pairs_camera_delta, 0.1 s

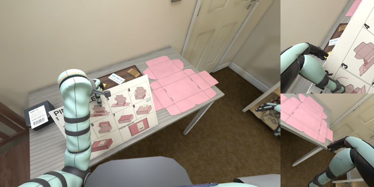R 484 105 496, 0 59 80, -8 -80 59, 81, tips 13 -10 103, 18 89 104, 3 90 105. L -169 8 557, 5 61 79, 11 79 -61, 75, tips 13 5 104, 18 -82 106, 3 -83 105. Base. Head -5 52. Camera 1493, 0 -59 -80

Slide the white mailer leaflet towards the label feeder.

R: position x=+0 y=+0 z=+0 rotation rx=+0.0 ry=+0.1 rz=+0.0 | L: position x=+1 y=+0 z=-1 rotation rx=-1.5 ry=+1.7 rz=-6.9 grip=-21 thumb thumb_x=+0 thumb_y=-12 thumb_z=+0 index index_x=+0 index_y=+11 index_z=+0 middle middle_x=+0 middle_y=+12 middle_z=+0
